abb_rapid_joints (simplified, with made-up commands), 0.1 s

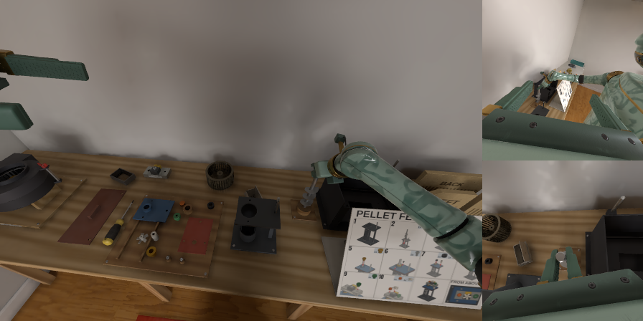R joints 52 37 -53 91 63 -79 -128, 599 -211 227, 56 14 -82, 23 -97 -1, 14. L joints 30 54 30 134 -79 90 -34, 293 231 625, 29 -94 -16, -95 -30 0, 110. Torso joints 421. Base. Camera 123 9 699, 73 8 -67, 11 -99 0
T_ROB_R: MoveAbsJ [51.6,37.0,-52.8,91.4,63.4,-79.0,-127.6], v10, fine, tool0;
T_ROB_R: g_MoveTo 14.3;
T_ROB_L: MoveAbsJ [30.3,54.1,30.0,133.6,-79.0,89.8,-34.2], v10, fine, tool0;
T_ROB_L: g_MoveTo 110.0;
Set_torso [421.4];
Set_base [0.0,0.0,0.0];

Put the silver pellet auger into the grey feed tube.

T_ROB_R: MoveAbsJ [54.0,37.9,-52.2,93.8,66.8,-83.1,-125.5], v150, fine, tool0;
T_ROB_R: g_MoveTo 0.0;
T_ROB_L: MoveAbsJ [30.2,54.1,30.3,133.7,-78.9,89.9,-34.1], v20, fine, tool0;
